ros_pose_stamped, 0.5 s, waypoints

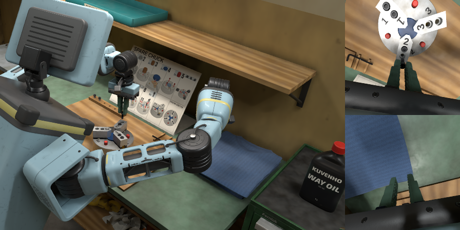R 600 -337 161, 0 -1 -100, -100 3 0, 22. L 497 11 162, 0 0 -100, -31 95 0, 11. Base. Camera -377 -901 893, 69 52 -50, 65 -75 11
right_pose: {position: {x: 0.6004, y: -0.3367, z: 0.1612}, orientation: {x: 0.696, y: -0.718, z: 0.001, w: 0.003}}
right_gripper: {position: 0.0215}
left_pose: {position: {x: 0.4969, y: 0.0109, z: 0.1618}, orientation: {x: -0.157, y: 0.988, z: 0.001, w: 0.000}}
left_gripper: {position: 0.0107}
base: {forward: 0.0000, left: 0.0000, turn_left: 0.000}

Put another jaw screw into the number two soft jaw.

right_pose: {position: {x: 0.6004, y: -0.3368, z: 0.1612}, orientation: {x: 0.694, y: -0.720, z: 0.003, w: 0.002}}
left_pose: {position: {x: 0.4962, y: 0.0103, z: 0.1522}, orientation: {x: -0.157, y: 0.988, z: 0.001, w: 0.001}}
left_gripper: {position: 0.0002}
base: {forward: -0.0001, left: 0.0001, turn_left: 0.000}
